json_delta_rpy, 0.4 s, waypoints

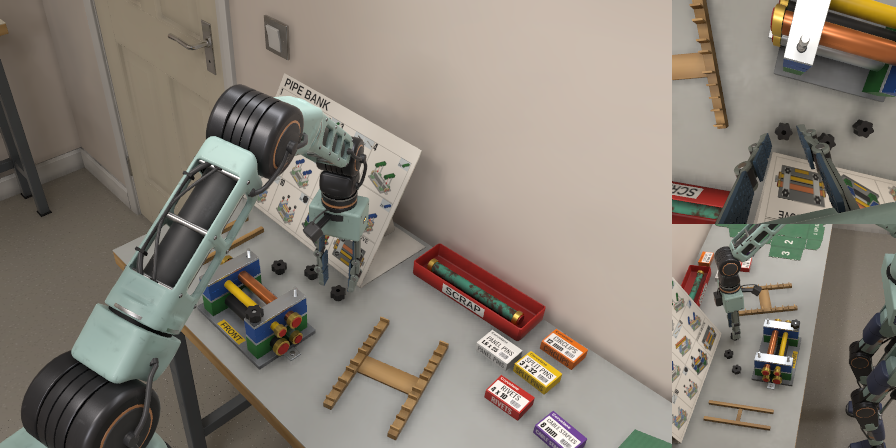R 599 144 58, -1 0 -100, -38 93 1, 45. Base. Camera -139 -493 974, 59 51 -63, 66 -75 0

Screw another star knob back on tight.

{"arm": {"position": {"x": -0.8, "y": -0.3, "z": -27.0}, "rotation": {"roll": 0.0, "pitch": -0.1, "yaw": -0.3}}, "base": {"forward": 0.0, "left": 0.1, "turn_left": 0.0}}
